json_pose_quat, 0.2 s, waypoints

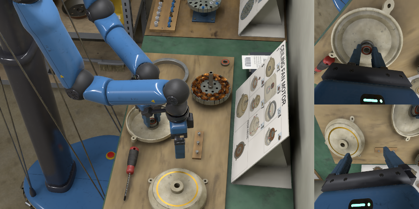R 483 -299 158, 0 0 -100, -20 98 0, 94. L 363 -120 45, 0 -1 -100, 74 67 0, 33. Base. Camera 640 -1313 1436, -14 67 -73, 99 15 -6
{"right": {"position": [0.483, -0.299, 0.158], "rotation": [0.002, -0.100, 0.995, 0.000], "gripper": 0.094}, "left": {"position": [0.363, -0.120, 0.045], "rotation": [0.001, 0.407, 0.914, -0.002], "gripper": 0.033}, "base": [0.000, 0.000, 0.000]}

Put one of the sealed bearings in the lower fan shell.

{"left": {"position": [0.363, -0.119, 0.039], "gripper": 0.000}}
